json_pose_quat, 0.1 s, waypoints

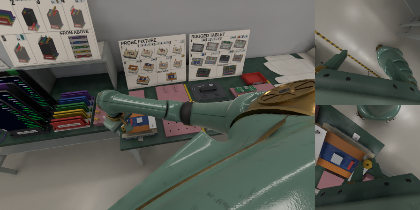R 422 -83 76, 0 0 -100, -31 95 0, 24. L 322 471 199, 0 0 -100, 0 -100 0, 110. Base. Head -38 53. Camera 113 -45 624, 47 -37 -80, -62 -79 0
{"right": {"position": [0.422, -0.083, 0.076], "rotation": [0.000, -0.158, 0.987, -0.002], "gripper": 0.024}, "left": {"position": [0.322, 0.471, 0.199], "rotation": [0.000, -1.000, 0.000, 0.000], "gripper": 0.110}, "base": [0.000, 0.000, 0.000], "head": [-0.664, 0.933]}

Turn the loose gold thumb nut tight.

{"right": {"position": [0.422, -0.084, 0.077], "rotation": [0.000, 0.004, 1.000, -0.002], "gripper": 0.000}, "left": {"position": [0.322, 0.470, 0.199]}, "head": [-0.662, 0.933]}
